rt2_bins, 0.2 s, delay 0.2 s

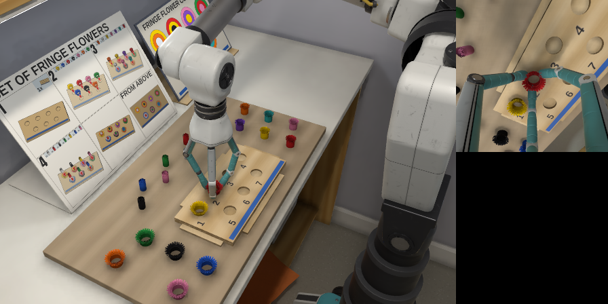R 392 90 45, 0 0 -100, -100 -4 0, 21, tips 0 -14 199, 16 9 199, -16 9 199. Base. Camera 9 676 756, 38 -65 -66, -86 -51 0

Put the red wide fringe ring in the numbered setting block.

0 128 128 128 128 128 128 222 128 126 128 131 128 128 125 128 128 128 128 128
